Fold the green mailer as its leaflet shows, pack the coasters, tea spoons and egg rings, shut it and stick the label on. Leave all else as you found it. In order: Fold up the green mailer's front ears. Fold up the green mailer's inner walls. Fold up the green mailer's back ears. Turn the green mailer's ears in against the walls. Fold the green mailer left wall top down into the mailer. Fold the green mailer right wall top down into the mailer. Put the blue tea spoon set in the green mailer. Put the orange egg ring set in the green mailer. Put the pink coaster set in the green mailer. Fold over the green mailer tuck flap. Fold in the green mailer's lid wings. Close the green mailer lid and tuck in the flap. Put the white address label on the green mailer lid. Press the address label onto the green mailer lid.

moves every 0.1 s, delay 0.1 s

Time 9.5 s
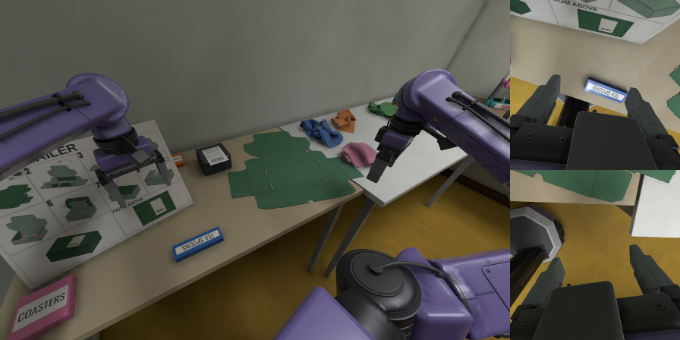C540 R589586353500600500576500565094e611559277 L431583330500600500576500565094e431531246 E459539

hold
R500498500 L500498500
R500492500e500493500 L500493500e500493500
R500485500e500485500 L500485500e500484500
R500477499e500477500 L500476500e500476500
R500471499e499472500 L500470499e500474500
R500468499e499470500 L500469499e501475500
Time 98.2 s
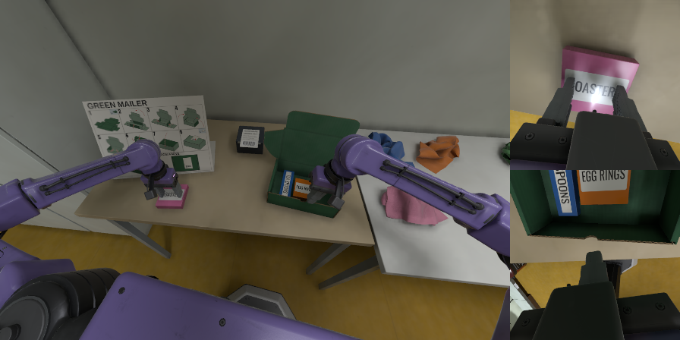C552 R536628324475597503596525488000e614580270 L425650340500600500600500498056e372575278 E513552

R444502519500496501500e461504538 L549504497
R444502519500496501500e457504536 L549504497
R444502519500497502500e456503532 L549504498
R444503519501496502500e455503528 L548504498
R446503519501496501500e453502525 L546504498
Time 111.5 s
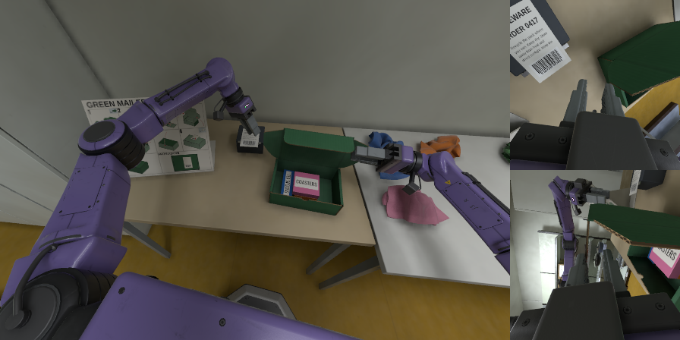C552 R576601346403505526512595528024e625592248 L498612382545588488561459432024e423570322 E513552

R537508496498496467500
R539509496497496463500
R538511500497496462500e499477511
R536512505497496462500e495480517
R529514515497496462500e489483527
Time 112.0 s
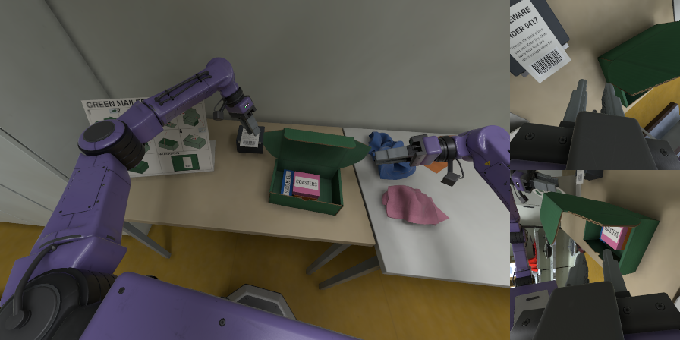C552 R592605345416551520555579527024e626582250 L498612382545588488561459432024e423570322 E513552

R523515523497496462500
R516515526498496466500
R511512523498497473500
R506507515499498483500
hold
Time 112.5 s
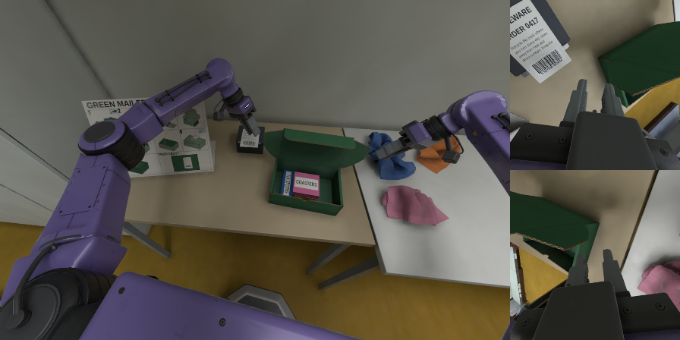C552 R601612354452587512585544528024e620575263 L499612382545588488561459432024e423570322 E513552

hold
hold
hold
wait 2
R500500506500497500500 L497500496500497500500
R498500511500495500500 L497500492500495500500
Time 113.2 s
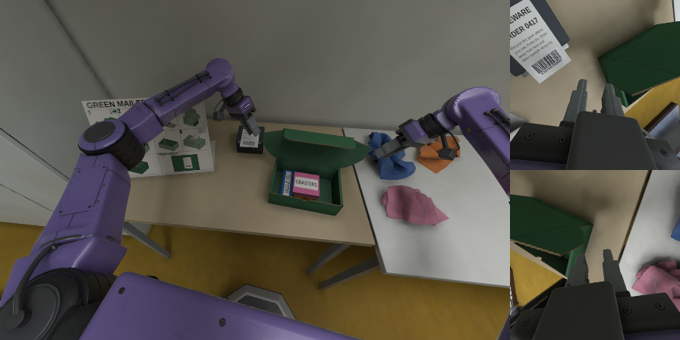C552 R601612355455588512587540529024e618574265 L498612382545588488561459432024e423570322 E513552

R490500513500495500500 L504500492500495500500
R483500509 L512500494
R483500500 L514500491
R488501490 L510500485
R490502481 L503502478
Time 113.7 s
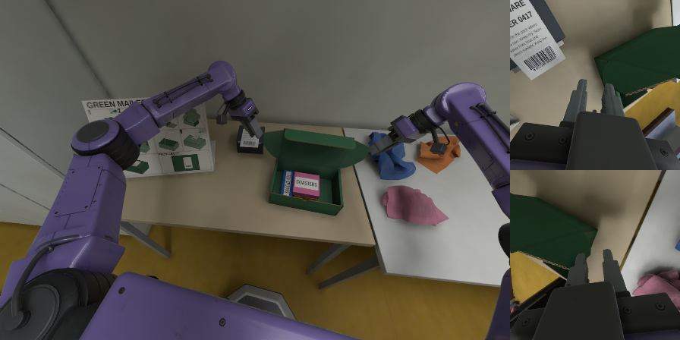C552 R597612359454589510585540533024e614574270 L501612379546588490564459435024e421569321 E513552

R488503476e518506477 L500503474
R485505473 L502506470
R482508473 L505508469
R479509476 L509509469
R477510479 L513510471
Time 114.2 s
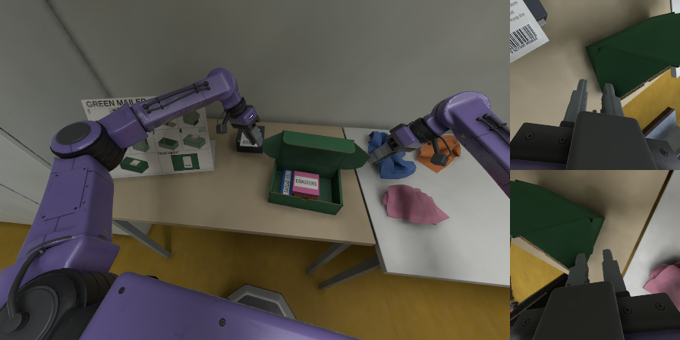C552 R591613348455589511586540533024e623574258 L502613366546588491565460435024e412568319 E513552

R476509483 L516509475
R476507487e504505492 L518506479e501504501
R476503495e500505499 L521502485
R476499502 L524498492
R476496509 L526496499
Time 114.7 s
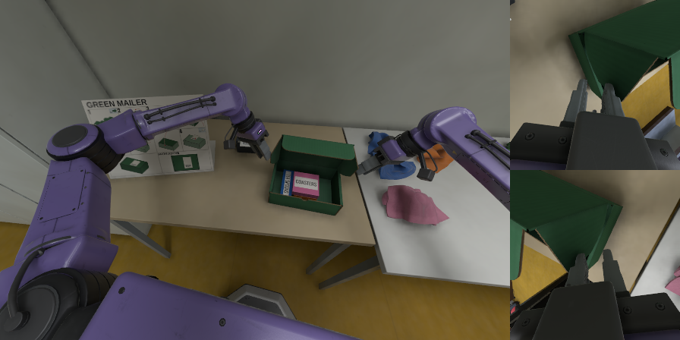C552 R581616341454588510585540533024e625577254 L509617357546588490565459435024e412570319 E513552

R479495513 L524495504
R486496510 L516496504
R495498505 L505498502
R509499498 L490499502
R523498495 L476498505501501499500
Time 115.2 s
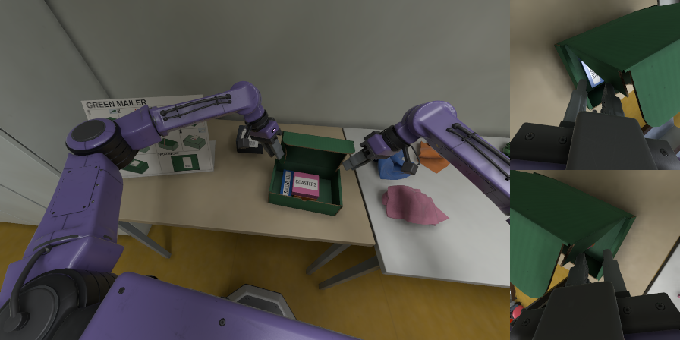C552 R573615345454588510585540533024e622576259 L517615357546588490564459435024e419568321 E513552

R537497494502496500500 L464497510503504499500
R544496496505491499540e506502489 L458496514505509499540e475506491
R537495502509483498540e501505498 L467496516509517498540
R525495508513476497528 L480496517512524498529
R513496513515471497500 L493496517515529497500
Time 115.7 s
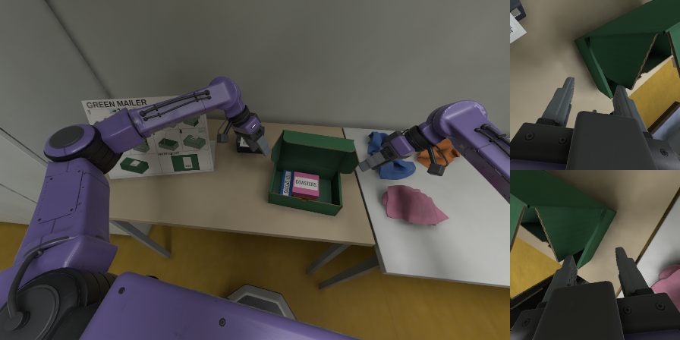C552 R588613344454588510582537544064e624576256 L503614362546588490556462426064e410570318 E513552

R508498515515470496500 L499497517515530497500
R505498516515470496500 L501497516516530498500e513508506
R504497515515470495500 L502497516516529498500
R504497515515471493500 L502497515516529500500
R504497514513473491500 L502498514516527503500
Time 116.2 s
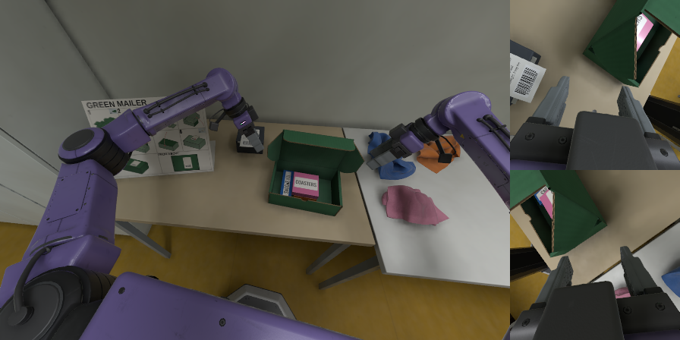C552 R593612350454589509552518583070e620577262 L501612369546588490514482403071e414573319 E513552

R503498510508481487500e491498512 L502499510513519509500
R501500506504490484500e494497507 L502500506510509513500
Re497498505 L501500502506502511500
R500500500500500494500
hold
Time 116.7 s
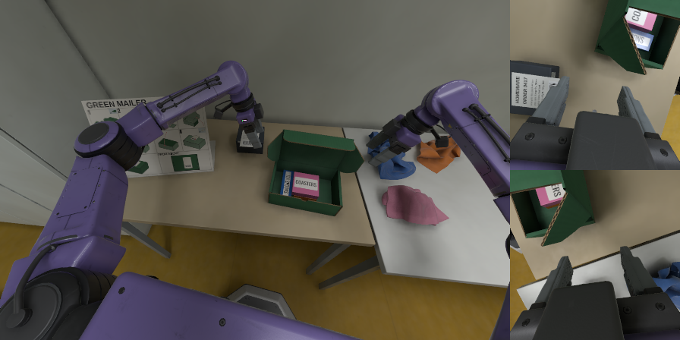C552 R594612354470595509529500596070e616576267 L502612374531595496488500401071e422570322 E513552

hold
hold
R494500500 L504500499500501500500
R488500499500501500500 L509500498
R482500500 L515500495
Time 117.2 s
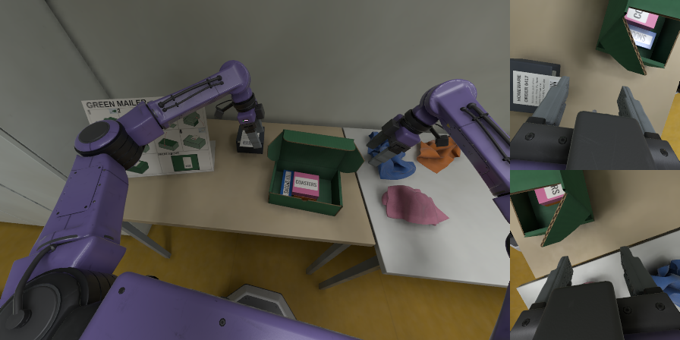C552 R593612354471595509529500596070e616576267 L503612374531595497488500401071e423570322 E513552

R480500500 L519500493500501500500
R477500499500498500500 L521500489500502500500e511502502
R474500497500496500500 L522500487500505500500
R471501497500491500500 L524501485500509500500
R471501498500487501500e491504511 L525501487500513500500
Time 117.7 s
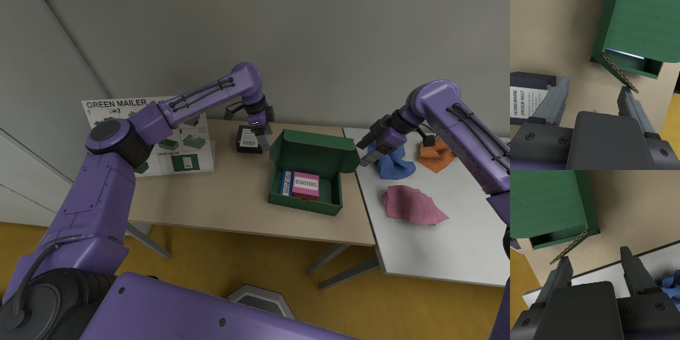C552 R584611354471595509528500596069e616576268 L511612370530595496485500401071e427570323 E513552

R478500500500482501500 L521500490500517500500
R485500500502481500488 L514500494501519499488
R491501495509482497500 L506502492508518498500
R493504488517485495500 L501504487517515497500e477510498
R494508483523491494500e527520463 L497507482524509496500
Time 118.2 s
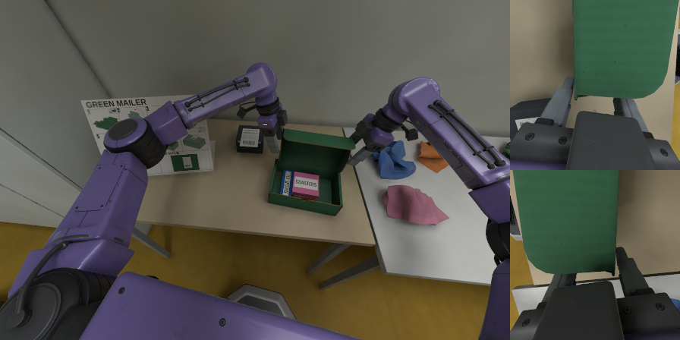C552 R574612353470595504502496600058e613577271 L519612365529595491460503409059e434570323 E513552

R495511480525496494500 L497510480526504495500
R496515481527499494500 L496515481527501494500
R496518483528500494500 L497518483528500494500
R496521484529500494500 L497522484529500494500
R496522484528498494500 L497522484528501494500e475520489
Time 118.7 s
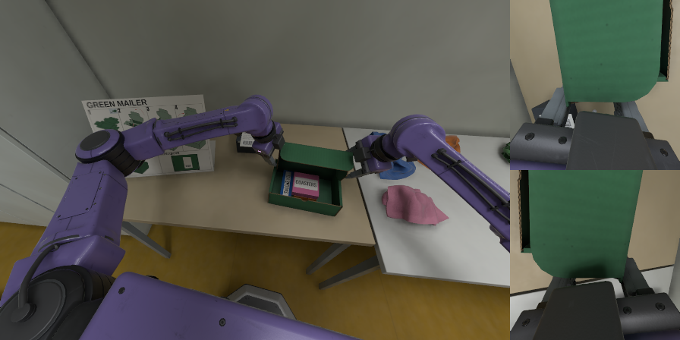C552 R572618345480588544492454588058e627586247 L517619357537588531455546424059e414577320 E513552

R497519485515493493500e508507470 L497519485517507500500
R499516488499488492500 L495516488503512508500
R500514491484488494500 L495514493489512512500
R500511492478492498510 L496512495481510512500
R500498484480502501500 L498507496484505507500
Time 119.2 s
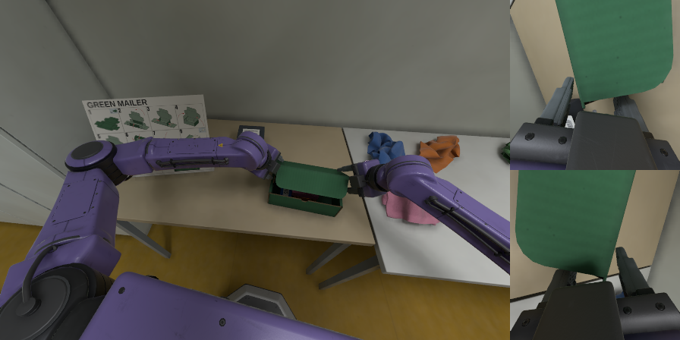C552 R572626339483584552477445580058e628587242 L516626352538584540445555437059e412580319 E513552

R500485475486514502500
R497472467489525501500
R489469465489531501500e500483506 L500500500498500501500
R472478478490531501500e490488528 L499497509493500502500
R455491495491527501500e481494547 L499492520487500504460
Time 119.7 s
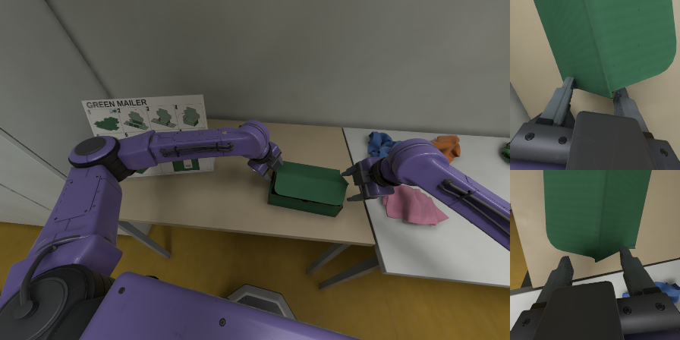C552 R570619328489594534499466594068e628581245 L515627350534590526439542433059e414578320 E513552

R450501508494518501500 L500487533479500505460
R457505512 L504484539475500505460
R474504508 L519488537480500504481
L536496529488500502500
R498500499e499502501 L548506522e569504502
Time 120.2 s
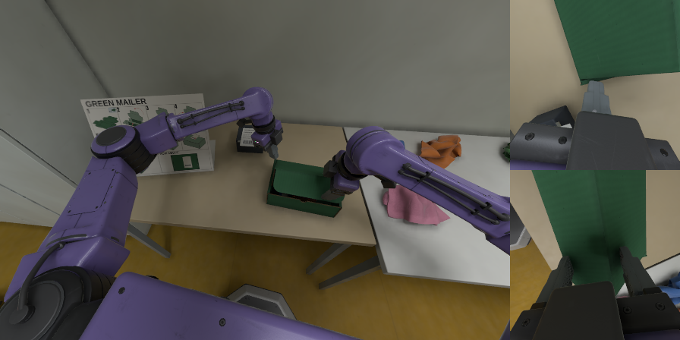C552 R552617328496596527524474594068e620578262 L517621363528596497437516424000e430574323 E513552

R500500499 L550513518499500500500e566508496
L538525510e548511494
L523534503e528516495
L510527500
hold
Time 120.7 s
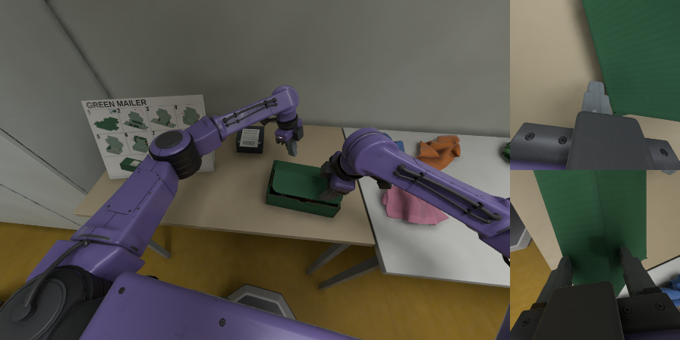C552 R551618329496596528523474594068e619580263 L535630371527596492436512424000e455578322 E513552

hold
hold
hold
R497504501500501500500 L497506497
R496508503 L495510495
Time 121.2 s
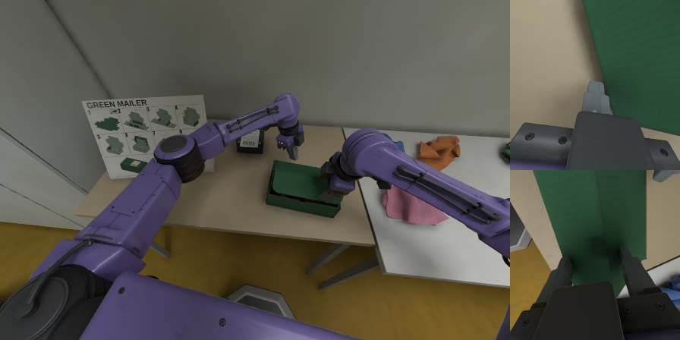C552 R551618329496596528523474594068e619580263 L536633370527596493436513424000e456580322 E513552

R497513508 L495511496
R500515514 L497507499
R503516516
R503515515
R502513510
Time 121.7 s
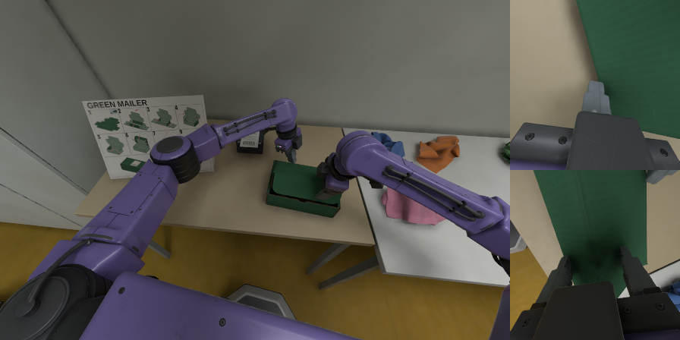C552 R551623333496596528524474593068e618582266 L535636369528596494437513424000e453581323 E513552

R501512506
R500511502e499510499
R500512500e500510498
R500512500
R500510500
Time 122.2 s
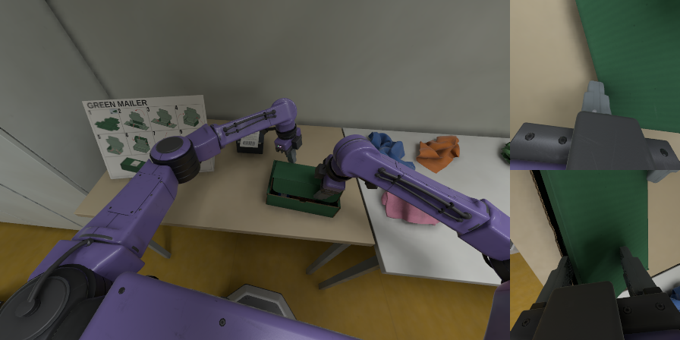C552 R551628335496596528524473593068e617586266 L535636369528596493437513424000e453581323 E513552

R500507501
hold
hold
hold
R499505496499500500526 L490495504505495501500
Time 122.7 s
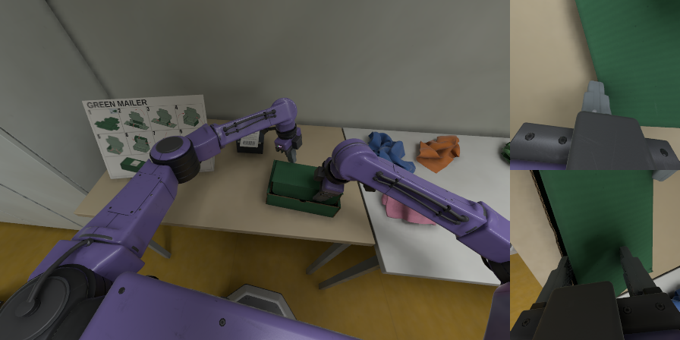C552 R551630335496596529524473593068e617586266 L535636369528596493437513424000e453581323 E513552

R498507492 L479487506511490501536
R497506491 L464479510518483500500
R497504493 L455476512522479499500e436481500
R498505494 L448478514524477498500e437485495
R499509496 L446483515524477498500e444488491
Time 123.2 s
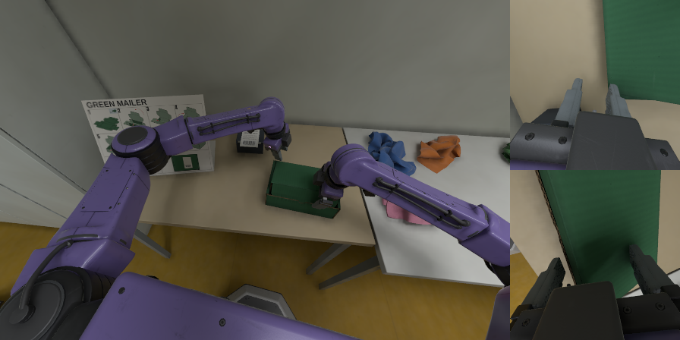C552 R551631332497596529524473593094e618586264 L522628373526594522455532417036e435575324 E513552

R499514497 L445487517524477498500e450490488
R499518497 L446489519524477498500e458493487
R500518497 L449497521523478499500e469501489
R500516498 L455505524521480499500e479507492
R500512499 L471517522513487500500
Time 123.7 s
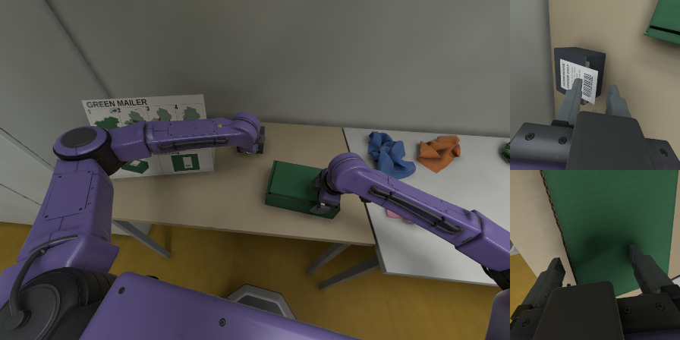C552 R550637330497596528524473593094e618589263 L497624382513576563486564425036e412571319 E513552

R500508499 L488523519506494500500
R500505499 L499519511
R500503499
R501496498 L500502501
R502487496
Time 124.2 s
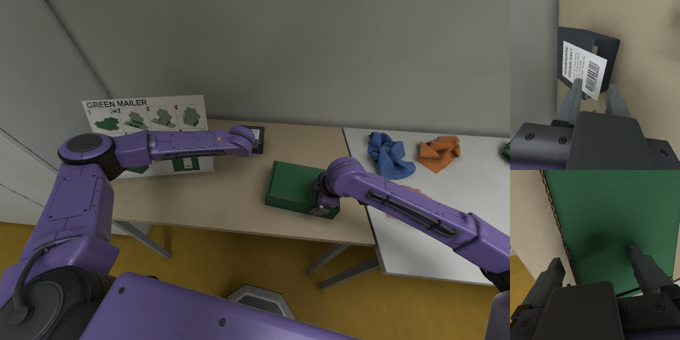C552 R550639330497596529524473593094e618590262 L492631388508571570493571430036e411575318 E513552

R503475495e504490498
R506468496498500500500e505486498
R515475504494500500500e501487502
R525487514489499499500e497489507
R533496522484499498500e493493512
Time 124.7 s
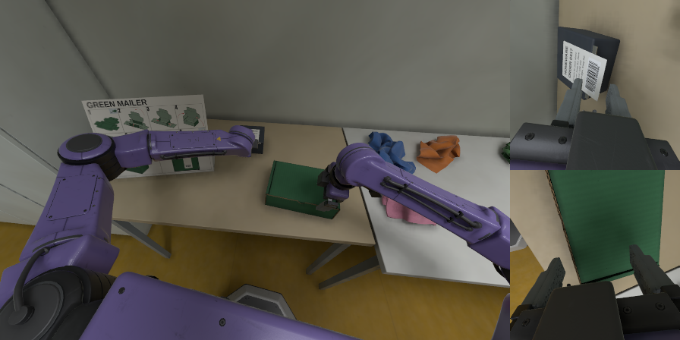C552 R554629330497597524524478594094e620585262 L492630388508571570492571430036e411575319 E513552

R536498525483499497500
R532498522485499497500
R525498517489499498460
R517499510494500498460
R511500506498500499460
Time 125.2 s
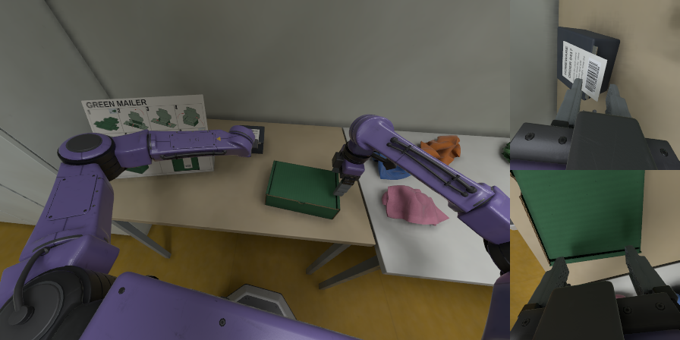C552 R568628339499600501522499598067e615581268 L492631387508571570492570429036e411575318 E513552

R506500503500500499460
R502500501500500500460
R500500500500500500485
hold
hold
hold
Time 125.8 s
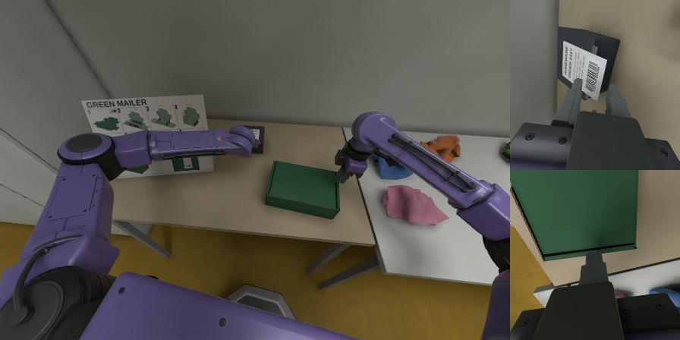C552 R570628340500600500522500598000e614581269 L492631388508571570492570429036e411575318 E513552

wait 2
L501504505500499500500
L502508509500498500500
L502511512500498500500
L501510511
L500507508
L500504504
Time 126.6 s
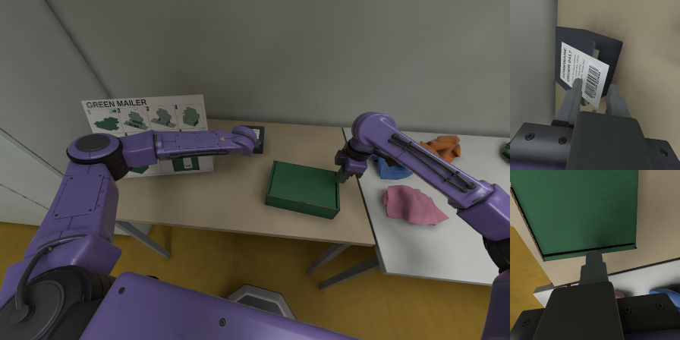C552 R570628340500600500522500598000e614581269 L492634391506571570494570429036e414577319 E513552

L500502501
hold
hold
L500500500500500500464
hold
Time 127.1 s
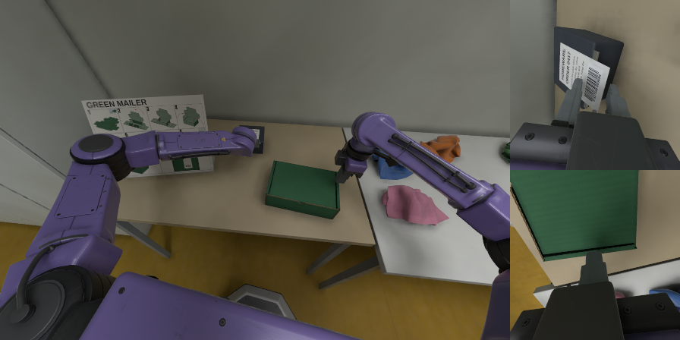C552 R570628340500600500522500598000e614581269 L492635392507571570494571429036e414577320 E513552

hold
hold
hold
hold
hold
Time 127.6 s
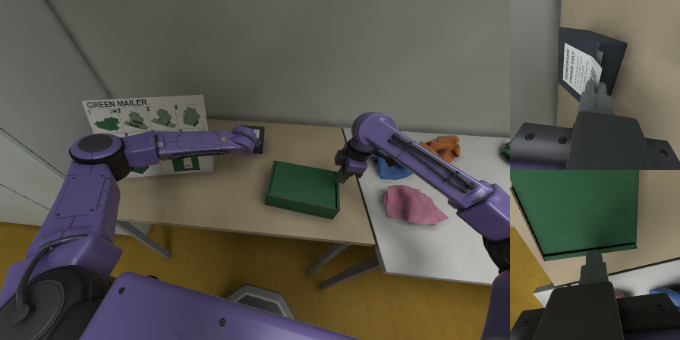C552 R570628340500600500522500598000e615581270 L492634393507569572494572431004e414577320 E513552

L500506499
hold
hold
hold
hold
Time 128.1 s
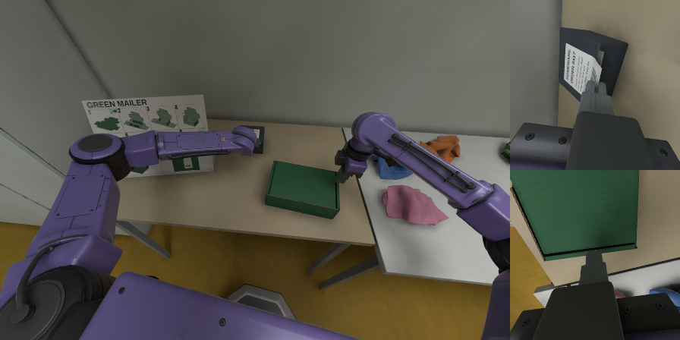C552 R570628340500600500522500598000e615581270 L492633393507569572494572431003e414577320 E513552

hold
R501501502
hold
hold
hold
L500504498
